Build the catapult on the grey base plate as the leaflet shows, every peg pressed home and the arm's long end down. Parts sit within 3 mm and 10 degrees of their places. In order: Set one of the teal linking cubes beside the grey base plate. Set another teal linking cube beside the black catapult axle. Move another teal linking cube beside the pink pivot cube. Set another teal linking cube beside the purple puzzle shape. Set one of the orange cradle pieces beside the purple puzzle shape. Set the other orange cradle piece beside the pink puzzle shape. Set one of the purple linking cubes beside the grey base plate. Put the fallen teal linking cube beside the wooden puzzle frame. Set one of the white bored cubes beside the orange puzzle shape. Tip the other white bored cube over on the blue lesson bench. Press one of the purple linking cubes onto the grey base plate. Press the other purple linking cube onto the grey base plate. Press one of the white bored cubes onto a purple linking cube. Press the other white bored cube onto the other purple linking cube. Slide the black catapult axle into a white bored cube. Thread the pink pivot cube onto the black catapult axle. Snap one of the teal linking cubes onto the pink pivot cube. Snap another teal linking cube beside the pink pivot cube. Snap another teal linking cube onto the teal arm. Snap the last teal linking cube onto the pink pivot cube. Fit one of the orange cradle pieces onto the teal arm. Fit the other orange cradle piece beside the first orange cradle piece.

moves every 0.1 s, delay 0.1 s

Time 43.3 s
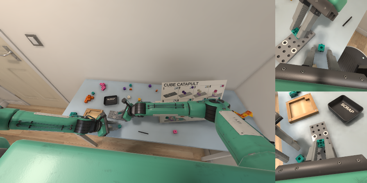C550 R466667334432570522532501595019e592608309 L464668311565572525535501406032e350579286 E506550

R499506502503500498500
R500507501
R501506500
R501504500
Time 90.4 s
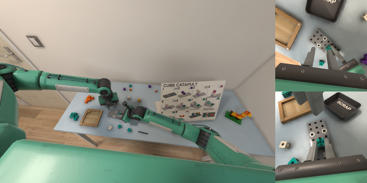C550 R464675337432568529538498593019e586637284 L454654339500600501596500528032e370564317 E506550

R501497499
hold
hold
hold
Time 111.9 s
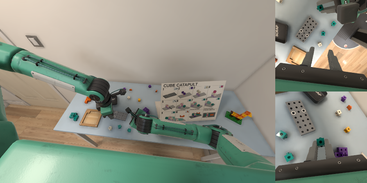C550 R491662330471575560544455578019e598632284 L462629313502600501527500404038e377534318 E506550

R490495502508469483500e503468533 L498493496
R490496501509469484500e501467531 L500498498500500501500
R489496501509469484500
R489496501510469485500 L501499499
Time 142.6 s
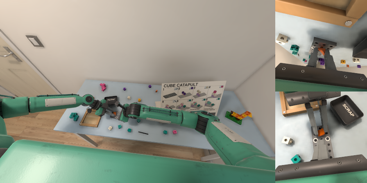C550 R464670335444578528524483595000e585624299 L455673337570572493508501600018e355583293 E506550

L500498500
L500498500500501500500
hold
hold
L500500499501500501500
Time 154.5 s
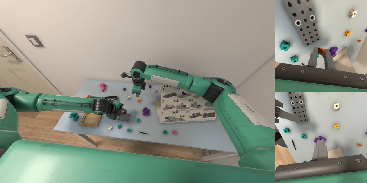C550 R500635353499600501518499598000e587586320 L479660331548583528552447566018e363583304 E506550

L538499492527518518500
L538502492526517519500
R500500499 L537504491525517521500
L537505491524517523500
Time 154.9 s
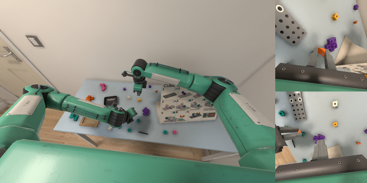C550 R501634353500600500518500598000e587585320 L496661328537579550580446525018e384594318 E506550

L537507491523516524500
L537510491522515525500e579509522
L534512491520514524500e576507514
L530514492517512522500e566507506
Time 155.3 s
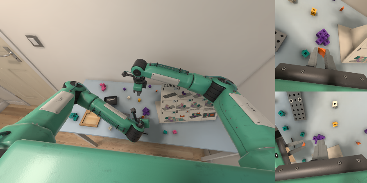C550 R501634353500600500518500598000e587585320 L511664324524569568597477489018e416600329 E506550

L522517493513508517500e550508500
L511519496507504509500
L503517498502502504500
L500509499
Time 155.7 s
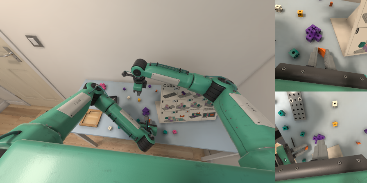C550 R500634353500600500518500598000e587585320 L519672322518562577597500477018e437603330 E506550

R500499499 L500502499500500500500
hold
hold
hold
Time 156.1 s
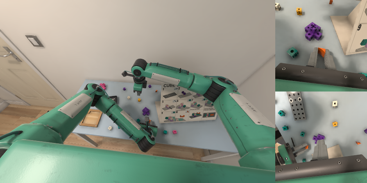C550 R501634353500600500518500598000e587585320 L519674322518562577597500477018e439604329 E506550

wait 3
R499499499 L499500499
hold
R499500499
L499499499
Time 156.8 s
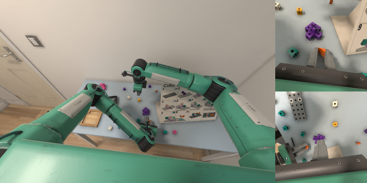C550 R500634353500600500518500598000e587585320 L519674322518562576597500477018e438605329 E506550

hold
hold
L500501499
L500503499
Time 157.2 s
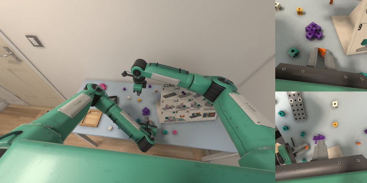C550 R500634353500600500518500598000e587585320 L519674322518562576597500477018e438605329 E506550

L500503499
L500503499
L500503499
L500503499
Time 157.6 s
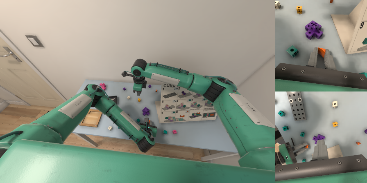C550 R500634353500600500518500598000e587585320 L519676322518562576597500477018e438605329 E506550

L500502500
L500502500
hold
L500499499
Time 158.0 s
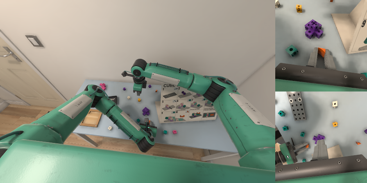C550 R500634353500600500518500598000e587585320 L519677322518562577597500477018e438606329 E506550

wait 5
L499501499
L499502499
L500503499
hold
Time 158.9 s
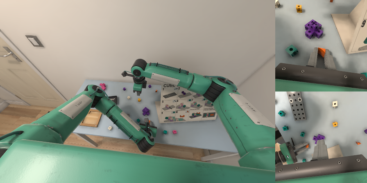C550 R500634353500600500518500598000e587585321 L519677322518561577597500477018e438606329 E506550

hold
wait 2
L499501499500500500513
L499499498
L501495493
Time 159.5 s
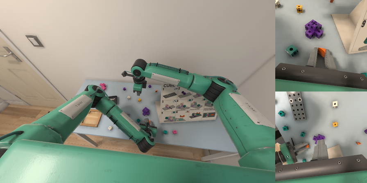C550 R500634353500600500518500598000e587585321 L519677322518561577597500477020e438606329 E506550

L499489489
L497486488
L497487489
L498492493
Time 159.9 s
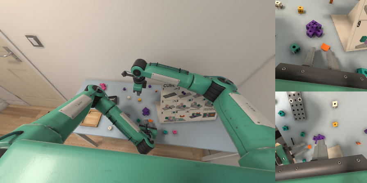C550 R500634353500600500518500598000e587585320 L518673318518561577597500477031e438606329 E506550

hold
hold
hold
R506495491500501500532 L494488499499500500500
R513494482 L486475499496500501500
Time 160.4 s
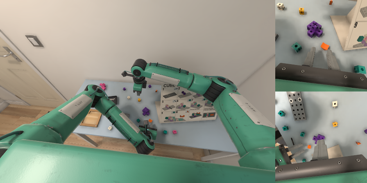C550 R500634353500600500518500598000e587585320 L518671317518561577597500477031e439606329 E506550

R520504473500502500500 L471470500490500502500
R525518468500503500500 L457472501485500503500
R525529467499504500500 L447487502483500504500
R524535468499503500500 L446503501482500505500
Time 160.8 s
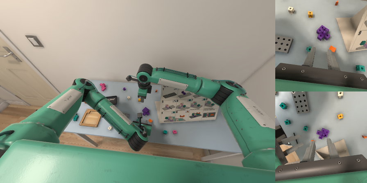C550 R508637343500600500521500598032e597588316 L505660317517572568597499477031e423596333 E506550

R522538470499503500500 L460514501486499503500e453482493
R521540472 L476518500492499502500
R519542475500502500500 L490513500
R516541479500502500500 L498505499499500501500
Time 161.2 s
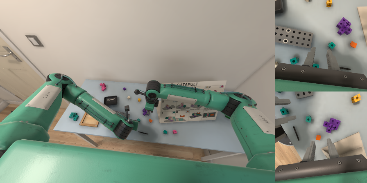C550 R519653330500600499525501597032e609597307 L488664318513584552597499477031e403588330 E506550

R511532485e509512487 L500500499
R507523491500501500500e505507492
R503511496
hold
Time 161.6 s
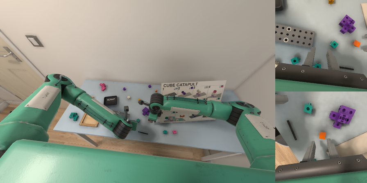C550 R524668324500600499527501596032e613603300 L487666318512585551597500477031e402588330 E506550

hold
R500506502
R500513504
R500516503501499499500
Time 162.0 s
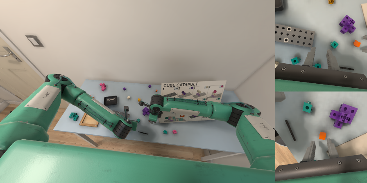C550 R524670324500600499528501596032e613604300 L487666318512585551597500477031e402589330 E506550

R500514502
R499512501
R500510500
R500505499
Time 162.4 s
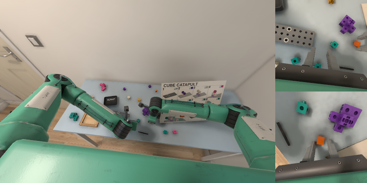C550 R524676325501600500527500596032e611607299 L487666318512585551597500477031e402588330 E506550

hold
hold
R500499499500500500468
hold
hold
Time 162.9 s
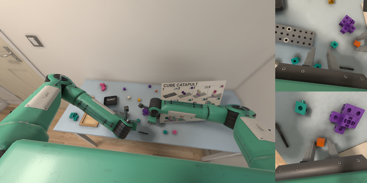C550 R524678325501600500527500596032e611607299 L487666318512585551597500477031e402589330 E506550

hold
R500493499 L494498502499500500500
R500481499 L483496507497500500500
R496468500499504500500 L470493512494500501500
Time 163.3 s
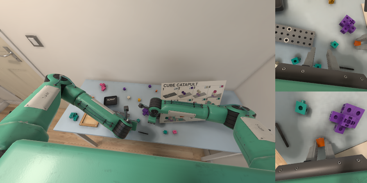C550 R524677325501600500527500596019e611607299 L486665319512585551597500477031e401588330 E506550

R489457500496510501500 L458491516490500502500
R479451501493516502500e486488516 L451490518486500503500
R470452503490524502500e477491520 L448489518483500504500
R464459504488529501500 L448488519482500504500
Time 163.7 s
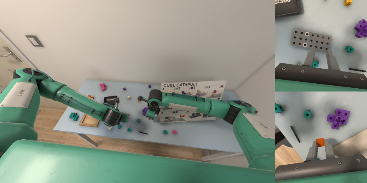C550 R519660326498600495540505591019e609602303 L470662326509592538597500477031e381574323 E506550

R461469503486531500500 L448488519482500504500
R460478504486531499500 L449488518483500504500e470476473
R460487504486531498500 L451488517485500504500e473489473
R460495504485531496500 L458489515488500503500
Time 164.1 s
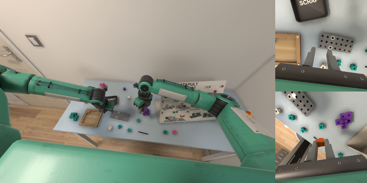C550 R503646328492597477576520561019e595602311 L447657335504599513597499477031e365558310 E506550

R460502504484531495500 L469492511492500502500
R461509504484530494500 L482495507
R461515504483530492500 L493497502499500501500
R461523504483529491500
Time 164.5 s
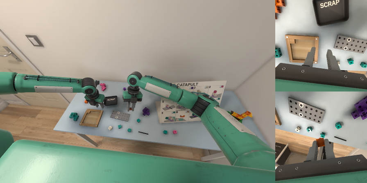C550 R485647330485590460596522515019e577607313 L433654341501600501597499477031e358557302 E506550

R462534504484527490500 L501499499
R468539503486522491500
R478538502490516493500
R487534502494510495500
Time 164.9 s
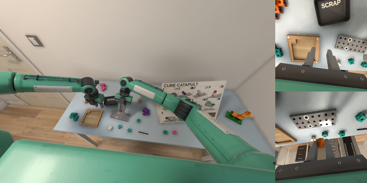C550 R469660332479581445596506472019e558613311 L433654341501600500597499477031e358556302 E506550

R495527502498505497500
R500517501500503498500e492500499
R501506501
R501500500501500500500
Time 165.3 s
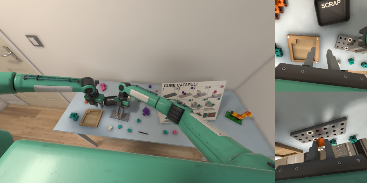C550 R465672333478579442592498462019e551616309 L433654341501600500597499477031e358556302 E506550

R501499499
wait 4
L501499499
R502499499 L502499499
hold
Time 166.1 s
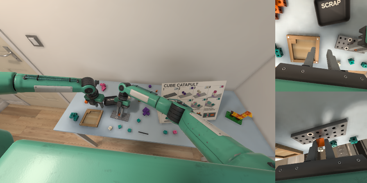C550 R465672333478579443592498462019e551616309 L433654341501600500597499477031e358557302 E506550

hold
hold
R500500498500501500500
R500501498500502501500
R501502499
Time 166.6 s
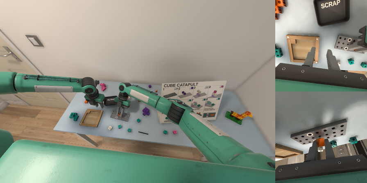C550 R465673333478579443592498461019e551616309 L433654341501600500597499477031e358557303 E506550

R501502499
hold
hold
hold
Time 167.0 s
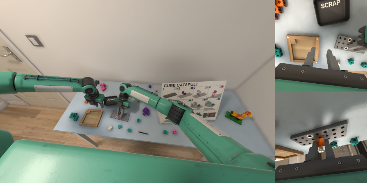C550 R465674333476579443592499460019e552616308 L433654341501600500597499477031e358557303 E506550

R501501498500499500500
hold
R500501498500499500500
R500501499
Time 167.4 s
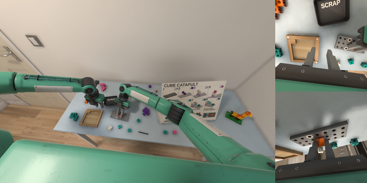C550 R465674333477579443592499461019e551617308 L433654341501600500597499477031e358557303 E506550

R501501500
hold
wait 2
R501502499
hold
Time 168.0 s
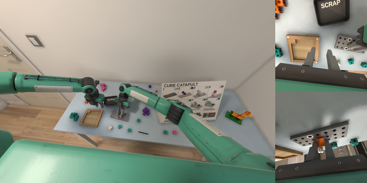C550 R465674333477579443592499462019e550616308 L433654341501600500597499477031e358557303 E506550

hold
hold
R501501499500502500500
R501502499501503501500
R501503499
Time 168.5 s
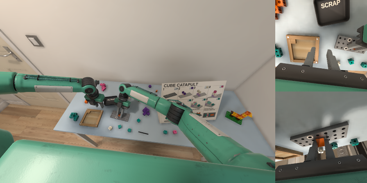C550 R465674333477579443592499461019e551616308 L433654341501600500597499477031e358557303 E506550

R501504498
R501506498500501500500
R501507498
hold
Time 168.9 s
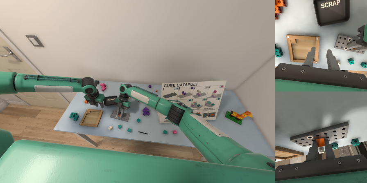C550 R465675333475579444591500460019e551617308 L433654341501600500597499477031e358557303 E506550

hold
R502504498
hold
R502503498
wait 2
R502501498500495500500
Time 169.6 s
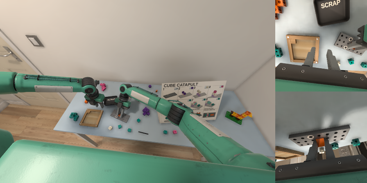C550 R465675333475579444591500459019e552617308 L433654341501600500597499477031e358557303 E506550

R502499498500490500500
R501499498500488500500
R501499498500488500500
R502499498500492500500
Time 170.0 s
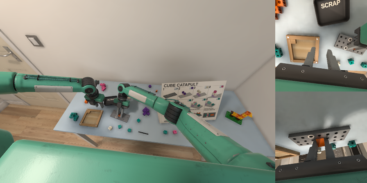C550 R465675333483579441596500472019e547615309 L433654341501600500597499477031e358557303 E506550

R501499499500497501500
R501500499502500506500
R502501499503500512500
R502501499503500514500
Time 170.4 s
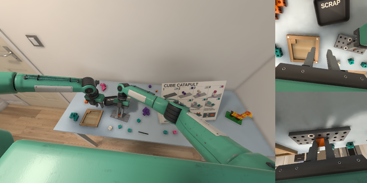C550 R465674333482578441597505477020e547615309 L433654341501600500597499477031e359557303 E506550

R502501499503500514500
R501502499503500510500
R501501499
R500497499500500500500
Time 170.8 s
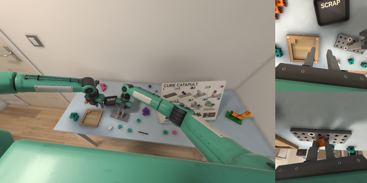C550 R465674333470577443595520477019e554619307 L433654341501600500597499477031e358557303 E506550

R500494499499500497500
R500493499499500493500
R501494499498500489500e485486508
R500495498497500488500e481485508
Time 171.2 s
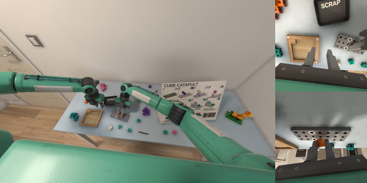C550 R465672333476578442596513477019e553618307 L433654341501600500597499477031e358557303 E506550

R500497499498500489500
R501498499499500494500
R501499499
hold
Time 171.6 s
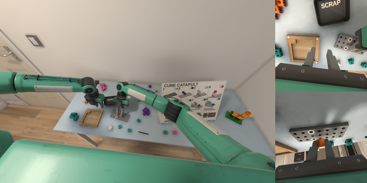C550 R466671333485579440597500477019e547613310 L433654341501600500597499477031e359556303 E506550

R501499499500500500500
R501497499
R504488497501501499500 L500499499
R511479496503501498500
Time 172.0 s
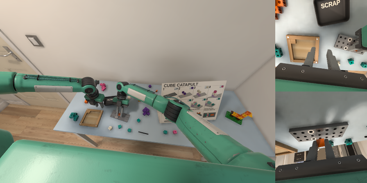C550 R466671333486579440597500476019e547613310 L433654341501600500597499477031e358556303 E506550

R527475493508503496500
R541477488512505495500
R551485485514506494500
R555493484515507493500e562497494
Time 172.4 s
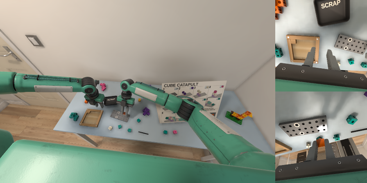C550 R478661329488587453596498471019e564613311 L433654341501600500597499477031e358556302 E506550

R555501483516508493500e561496490
R555508484516508493500
R554514484515507494500
R551518485515507495500
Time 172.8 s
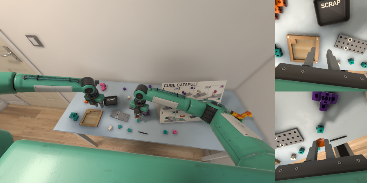C550 R502663323493597477591497459019e591612307 L433654341501600500597499477031e358556302 E506550

R542522488513506496500
R531524492509504497500
R517523495505502498500
R506519498502501499500
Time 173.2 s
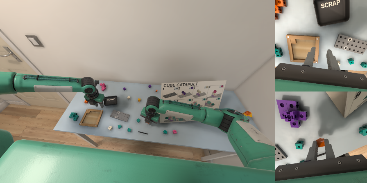C550 R518672319497600494588500452019e608614297 L432654341501600500597499477031e358557303 E506550

R501511499
hold
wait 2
R500500499
R500502499
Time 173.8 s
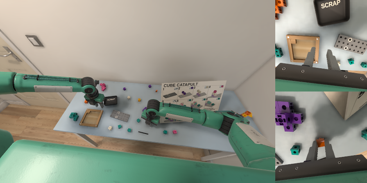C550 R519677318498600495587500452019e609616294 L432654341501600500597499477031e358556303 E506550

R501504499
R501503499e500498501
R501503500
R501503500
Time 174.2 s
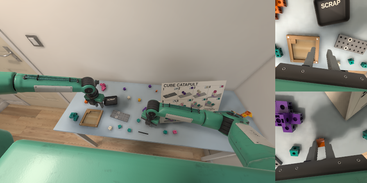C550 R519678318498600495587499452019e608616294 L433654341501600500597499477031e358557303 E506550

R501499499
hold
hold
L501498499
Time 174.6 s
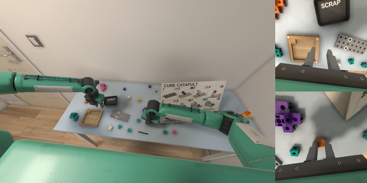C550 R519678318498600495587500452019e609615294 L433654341501600500597499477031e358557303 E506550

hold
hold
R500500499500500500513
hold
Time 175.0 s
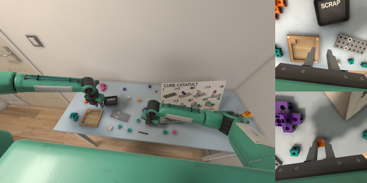C550 R519678318498600495587500452019e609616294 L433654341501600500597499477031e358557303 E506550

R501499499
hold
R501498500 L502499499
R501492500 L511501505500497499500
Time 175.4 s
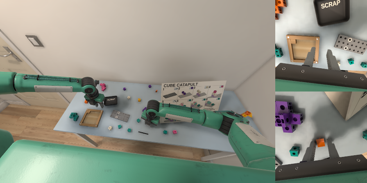C550 R519678318498600495587499452032e609616294 L433654341501600500597499477031e358557303 E506550

R501484500 L523503512500493497500
R501481500 L538505520500487494500
R501483500 L548506526499481492500
R501489499 L553507528498477490500e533511531
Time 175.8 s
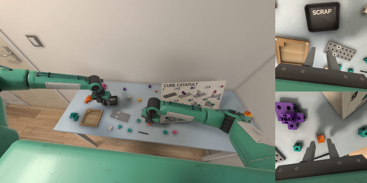C550 R519672319498600495587500452032e609614296 L445656348507600500599493492031e364559310 E506550

L554507528498473488500
L554507528496471487500
L553507528494470486500
L552506528492469485500e529521517
